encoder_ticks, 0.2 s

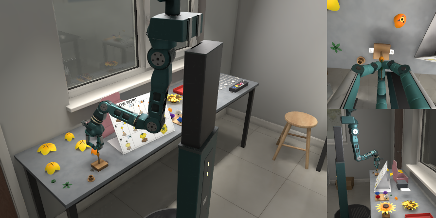R joints -12 0 108 25 -76 142, 413 117 130, 0 0 -100, -63 -78 0, 1, tips 0 -9 152, 8 4 152, -8 5 152. Torso joints 770. Base. Camera -481 1026 996, 42 -78 -46, -88 -47 0
1911,2050,3276,2329,1179,3662,1,0,-9,152,8,4,152,-8,5,152,770,0,0,2048

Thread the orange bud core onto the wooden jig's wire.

1912,2046,3260,2332,1198,3653,0,0,-3,149,1,0,148,-1,0,148,770,0,0,2048
